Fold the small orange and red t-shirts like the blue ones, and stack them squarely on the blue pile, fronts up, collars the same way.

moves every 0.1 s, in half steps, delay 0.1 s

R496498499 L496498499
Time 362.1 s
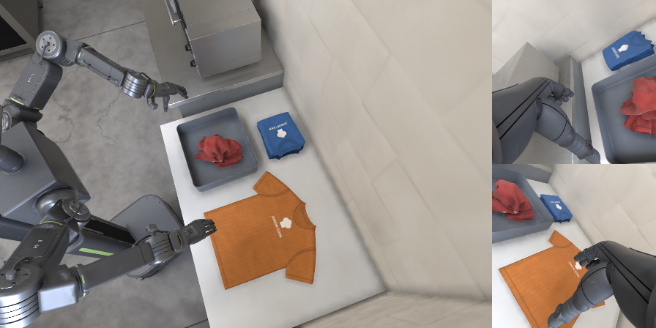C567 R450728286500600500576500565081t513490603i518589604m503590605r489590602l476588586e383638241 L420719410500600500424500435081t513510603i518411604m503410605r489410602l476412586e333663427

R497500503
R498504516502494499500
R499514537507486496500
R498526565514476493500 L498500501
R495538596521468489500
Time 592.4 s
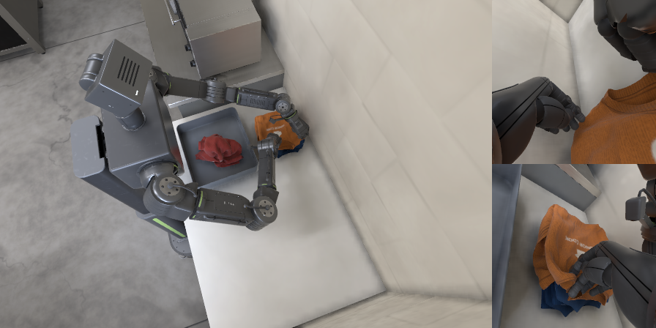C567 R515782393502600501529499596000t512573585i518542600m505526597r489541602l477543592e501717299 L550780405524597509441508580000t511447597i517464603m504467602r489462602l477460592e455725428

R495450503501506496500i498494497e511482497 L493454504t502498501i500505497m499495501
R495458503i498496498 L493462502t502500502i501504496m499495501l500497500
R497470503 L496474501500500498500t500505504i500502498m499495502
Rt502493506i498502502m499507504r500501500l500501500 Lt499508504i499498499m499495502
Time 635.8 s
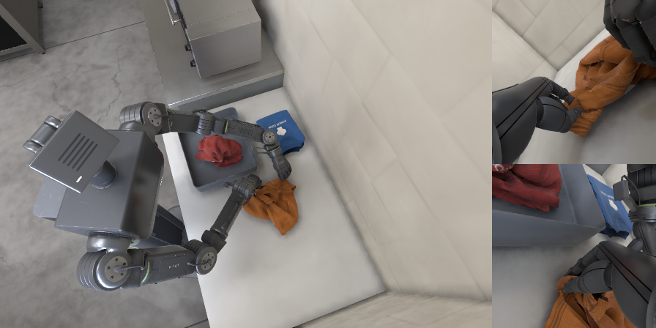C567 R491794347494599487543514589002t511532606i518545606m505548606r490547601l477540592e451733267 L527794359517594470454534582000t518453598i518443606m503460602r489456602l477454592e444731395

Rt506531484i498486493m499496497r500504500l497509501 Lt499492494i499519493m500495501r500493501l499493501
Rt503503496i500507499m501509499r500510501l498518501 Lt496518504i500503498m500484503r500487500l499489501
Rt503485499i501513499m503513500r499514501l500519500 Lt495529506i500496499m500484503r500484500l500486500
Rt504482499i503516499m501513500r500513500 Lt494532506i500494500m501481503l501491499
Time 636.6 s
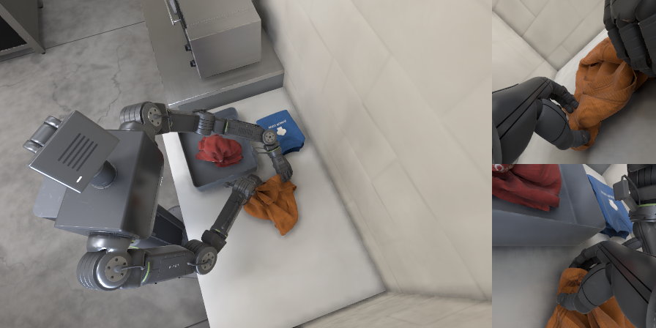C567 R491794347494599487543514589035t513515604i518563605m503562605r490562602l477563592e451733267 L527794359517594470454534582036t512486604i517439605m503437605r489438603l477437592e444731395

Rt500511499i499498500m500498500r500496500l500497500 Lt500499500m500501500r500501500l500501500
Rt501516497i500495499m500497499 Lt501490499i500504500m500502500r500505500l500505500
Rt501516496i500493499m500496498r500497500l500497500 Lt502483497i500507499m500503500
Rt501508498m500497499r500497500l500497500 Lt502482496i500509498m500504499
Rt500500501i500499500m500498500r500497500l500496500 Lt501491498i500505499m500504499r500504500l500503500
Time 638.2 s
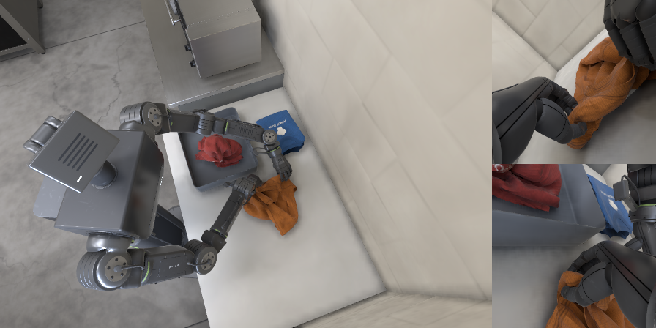C567 R491793347494599487543514589019t513526604i518558606m504556605r490552602l477554592e452732266 L527793360517594470454534582018t513475604i517446605m504445605r489449603l477448592e443731396

R493426504t500501500m500499500e551464475 L496426507
R491414502e556456473 L494414507
R492408500e549460475 L492408506t500506501i500494500m500495501r500490500l499489500
R492412492502504499500e534472471 L491412502503490503500t500507501i500493500m500494501l499488500
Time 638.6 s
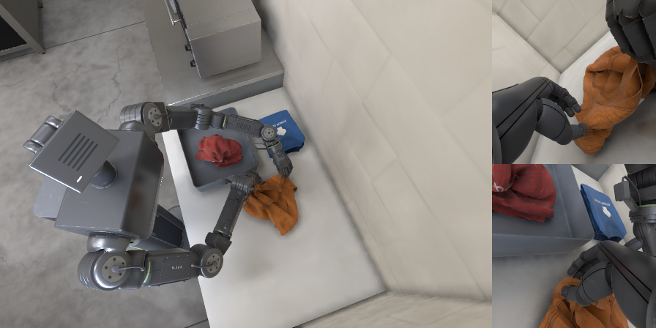C567 R490784348495599487543514589017t513526604i518556605m504555605r490551602l477552592e457728263 L527784361517594471454534582018t513476604i517446605m504445605r489450603l477448592e441729401

R492416484507510498500t500493500i500503500m500504500r500509500l500508500e519486465 L490416498506478508500r500491499l500491500
R494422468510514494500t500491500i500505500m500507500r500510500l499511500 L486422490510468511500
R493428453512516493500t500492500m500506500r500510500l500509500 L481426483509464513500l501499500
R493436436512516493500r500505500l500505500 L477432476510462511500
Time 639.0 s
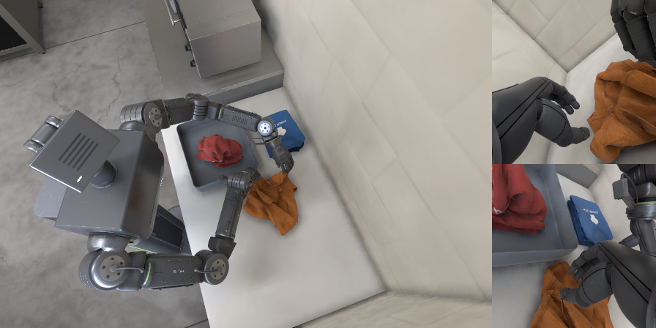C567 R490771346495599490546511588025t513521604i518559605m504558605r490557602l477559592e462725258 L526771361516595475446530579031t513483605i517439605m503439606r489439602l476437592e438723410

R493442426512516493500 L474440473510464511500
R495450419512514495500 L470448470508466510500
R495456412510514494500 L468456470508468510500
R495464410510512494500 L466462469508470510500
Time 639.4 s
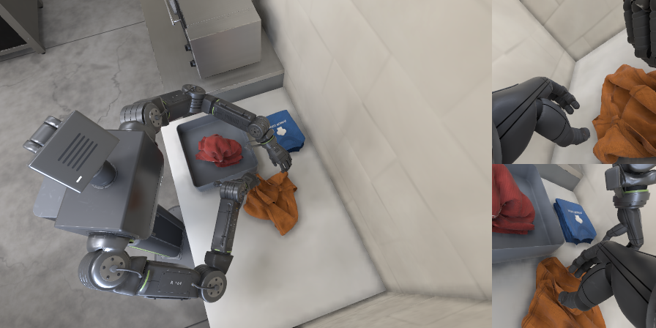C567 R489762337499600497554503584031t513517604i518561605m504562605r490562602l477564592e460726245 L522762358515598484430522568032t513483605i517439605m503439606r489438602l477437592e435719415

R496470408508512494500 L468466470508472508500
R496476406507512496500 L466472469506472508500
R497480404507510496500 L466478471506474508500
R497484403507510496500 L466482469506474508500
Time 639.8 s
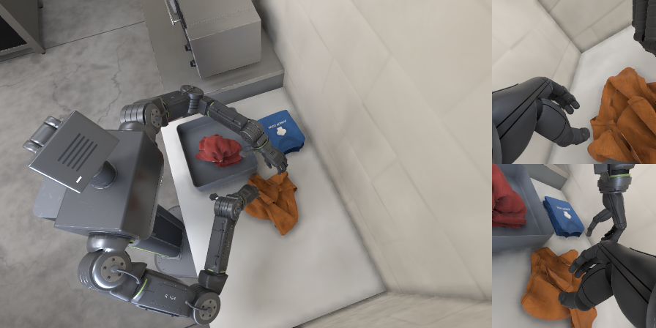C567 R489757323502600502560497580031t513517604i518561605m504562605r490562602l477564592e456725231 L517757354512599490420516557032t513483605i517439605m503439606r489438602l477437592e433720415

R497488404507510496500e461476408 L466486469506476508500
R498492415 L470490472507480506500
R498496434503506497500 L475494477505484503500
R498496456502504499500
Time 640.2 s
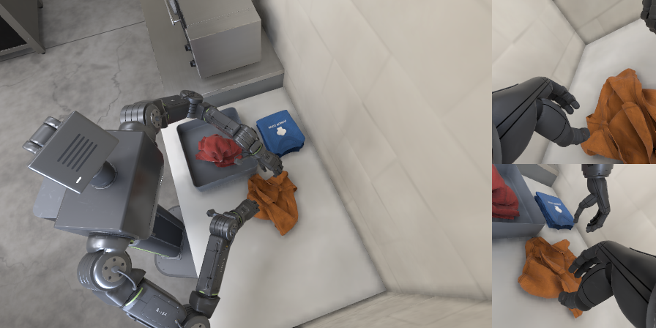C567 R489754307505600506564492576031t513517604i518561605m504562605r490562602l477564592e448722214 L512754349509599495412510546032t513483605i517439605m503439606r489438602l477437592e432725411

R499498479
hold
hold
hold
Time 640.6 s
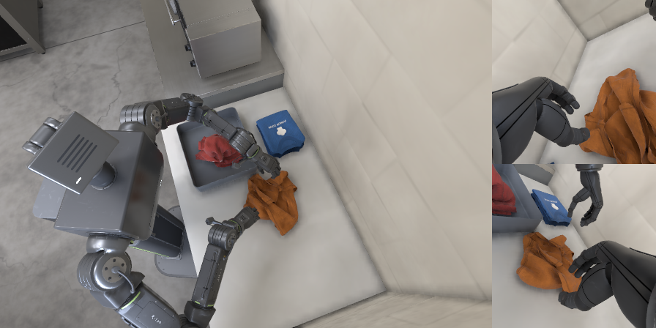C567 R489754303506600507565491575031t513517604i518561605m504562605r490562602l477564592e447721212 L511754348509600496410509543032t513483605i517439605m503439606r489438602l477437592e432726410

hold
R496506509500504500500t500496500i500504500m500504500r500504500l500504500
R495514521500506500500
R490528539498512501500
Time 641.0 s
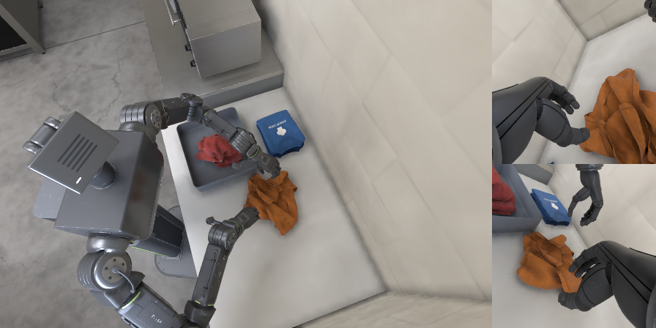C567 R489755304505600507566492575035t512516604i518563605m504564605r490564602l477566592e447721212 L511754348508600496410509543032t513483605i517439605m503439606r489438602l477437592e432726410

R489540553497516503500
R487550561497520503500
R487554563497522503500
R488558559497524503500
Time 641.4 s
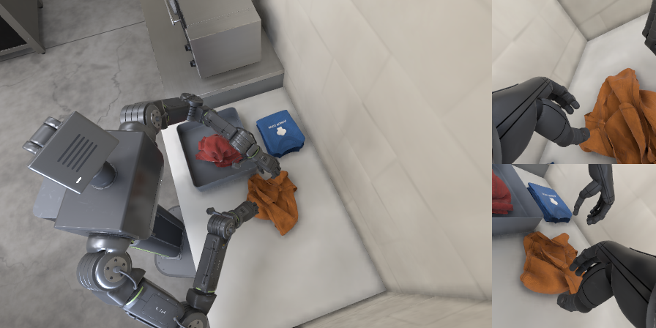C567 R488761311504600505572494569039t512514604i518565605m504566605r490566602l477568592e447727220 L511754348508600496410509543032t513483605i517439605m503439606r489438602l477437592e432726410

R488560557497524503500
R490564551497526503500
R489568545497526503500
R490574539497526503500
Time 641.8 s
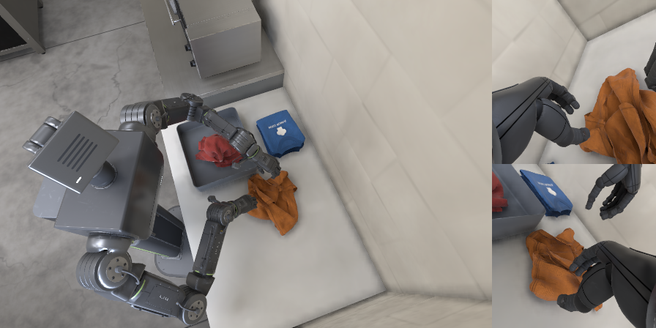C567 R486771320502600502581497559039t512514604i518565605m504566605r490566602l477568592e444734232 L511754348508600496410509543032t513483605i517439605m503439606r489438602l477437592e432726410

R494576532497526503500e478524556
R496580526498522501500
R498580518498520501500
R497582512498514500500
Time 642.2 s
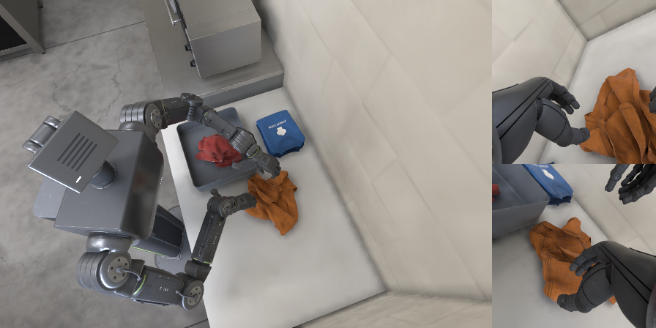C567 R485783325500600500588500548039t512514604i518565605m504566605r490566602l477568592e441738241 L511754348509600496410509543032t513483605i517439605m503439606r489438602l477437592e432726410

R499580506500512500500
R499570504500508500500
R498556501500506500500
R498534500
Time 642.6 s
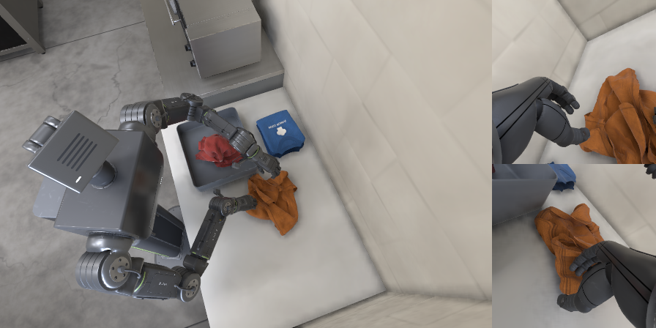C567 R485796327500600500591500542039t512514604i518565605m504566605r490566602l477568592e436741247 L511754348508600496410509543032t513483605i517439605m503439606r489438602l477437592e432725410

hold
R499506498
hold
hold
Rt500501500l500501500
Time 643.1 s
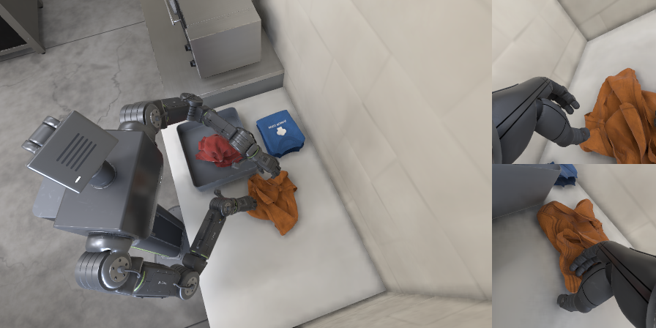C567 R485798327501600500591500541039t512514604i518565605m504565605r490566602l477568592e436741248 L511754348509600496410509543032t513483605i517439605m503439606r489438602l477437592e432725410

Rt500506500i500496500m500496500r500495500l500497500
hold
Rm500496500r500495500
Rt500504500i500496500m500496500r500495500l500497500
Rm500496500r500495500l500497500
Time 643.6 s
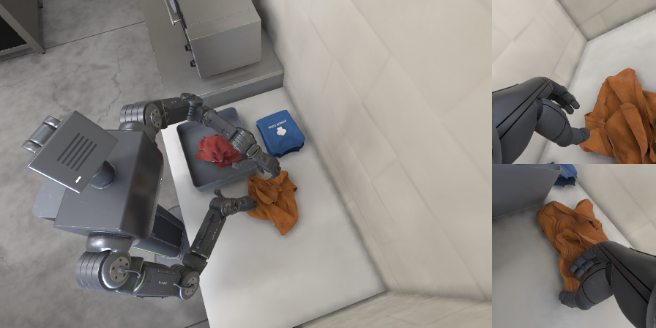C567 R486798327501600500591500541029t513519604i518562605m504561605r490561602l477565592e436741248 L511754348508600496410509543032t513483605i517439605m503439606r489438602l477437592e432726410

Rt500503500i500496500m500496500r500495500l500497500
Rt500504500m500496501r500495500l500497500
Rt500504500i500497501m500496501r500495500l500496500
Rt500504500i500497500m500496500r500495500
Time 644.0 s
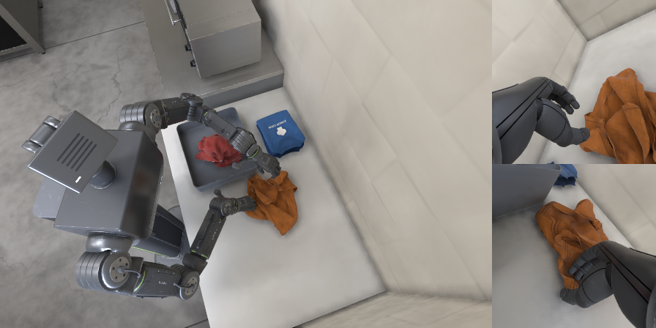C567 R486798327501600500591500541020t513524604i518557605m504555605r490555602l477560592e436741248 L511754348508600496410509543032t513483605i517439605m503439606r489438602l477437592e432725410

Rt500504500i500496500m500495500r500495500l500496500
Rt500504500i500495500r500495500l500495500
Rt500504500m500496500r500495500l500495500
Rt500504500i500496500m500496500r500495500l500494500
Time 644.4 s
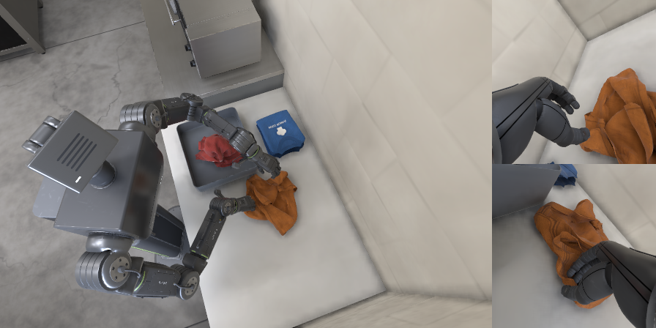C567 R486798327501600500591500541010t513528605i517552605m504550605r490550602l477554592e436741248 L511754348508600496410509543032t513483605i517439605m503439606r489438602l477437592e432725410

Rt500504500i500495500m500496500r500495500l500494500
Rt500505500i500495500m500496500r500495500l500494500
Rt500505500i500495500m500496500r500495500l500494500
Rt500506500i500495500m500496501r500495500l500494499
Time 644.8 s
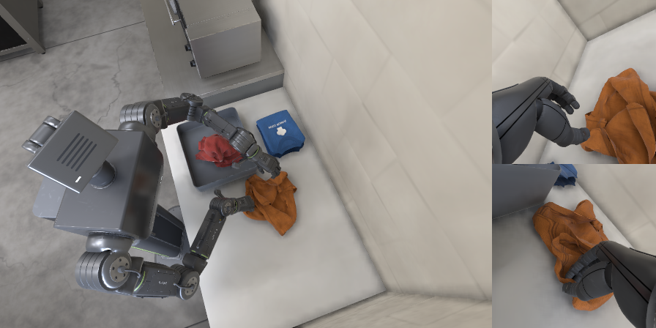C567 R486798327500600500591500541003t513531605i517547605m504546605r489545602l477548592e436741248 L511754348508600496410509543032t513483605i517439605m503439606r489438602l477437592e432725410

Rt500507500i500494500m500496501r500495500l500494499
R497504497t500509499i500494499m500495500r500495500l500495500
Rt500504498i500493498m500494499
Rt501520493i499490496m500494497
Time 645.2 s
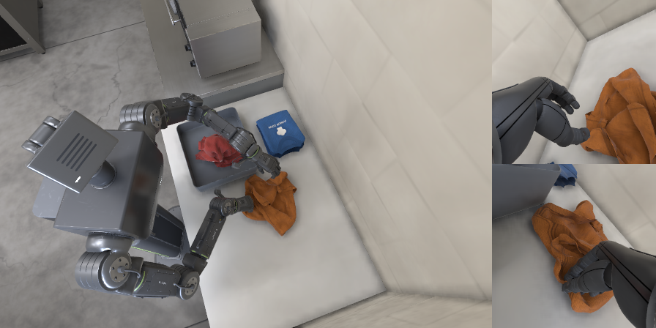C567 R486798327500600500591500541000t513531607i518544606m503542606r489539603l477541592e436741248 L511754348509600496410509543032t513483605i517439605m503439606r489438602l477437592e432725410

Rt504539481i498480491m501489494
Rt508553464i496472484m502486491
Rt509554460i496470481m502485490
hold
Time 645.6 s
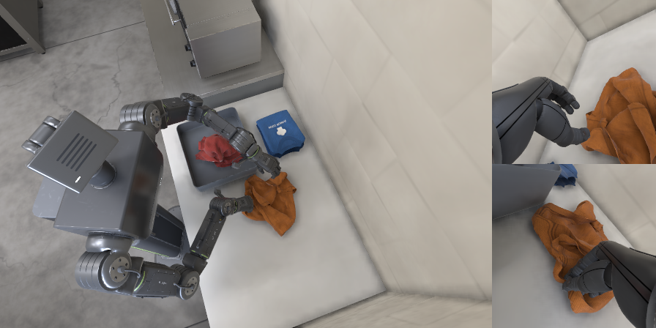C567 R485798327500600499591500541000t514534606i518544606m503542606r489538603l477540592e436741248 L511754348509600496410509543032t513483605i517439605m503439606r489438602l477437592e432725410

Rm502485491
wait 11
R497492495
R498478491
R497458487
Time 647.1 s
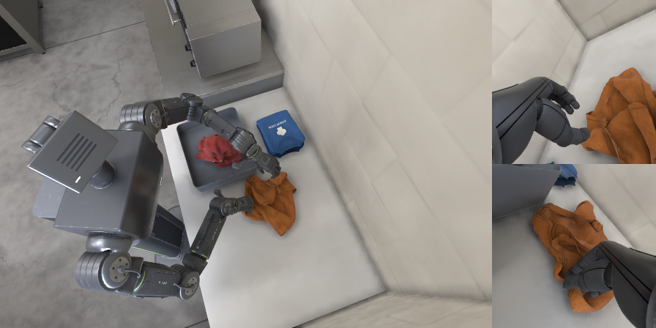C567 R485797327500600499591500541000t514536605i519545606m503541605r489538602l477540592e436741248 L511754348508600496410509543032t513483605i517439605m503439606r489438602l477437592e432726410

R500438482e513490470
R501428478500498500500e519488465
R502424474e521486464
R504424468500498500500
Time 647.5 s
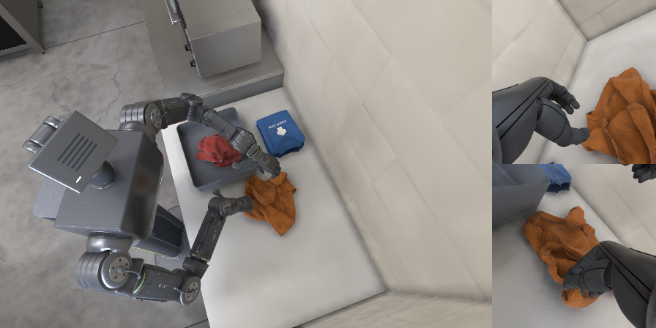C567 R486787324500600500591500542000t514536605i519545606m503541605r489538603l477540592e438740243 L511754348508600496410509543032t513483605i517439605m503439606r489438602l477437592e432726410

R507426465500498500500
R510428461500496498500
R510432457503496497500
R511436455503496495500
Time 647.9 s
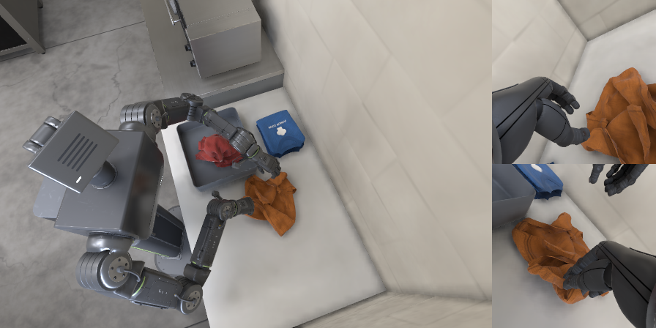C567 R487777319500600500590500543000t514536605i519545606m503541605r489538603l477540592e440738238 L511754348508600496410509543032t513483605i517439605m503439606r489438602l477437592e432726410

R514438450503496495500
R517442447501496494500
R522444444501494494500
R523448442
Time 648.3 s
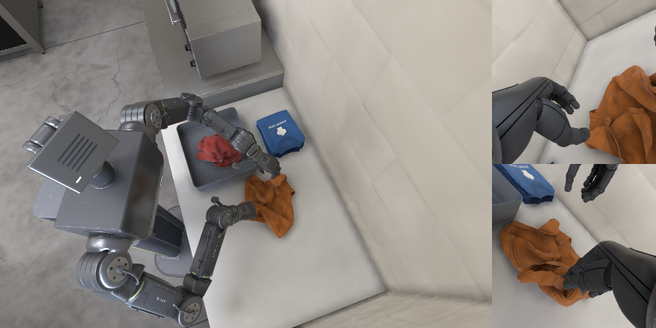C567 R490768312503600502589496545000t514536605i519545606m503541605r489538603l477540592e441735231 L511754348508600496410509543032t513483605i517439605m503439606r489438602l477437592e432726410

R525452438503496495500e510464441
R526456436503496495500
R528460437503496495500
R524468444
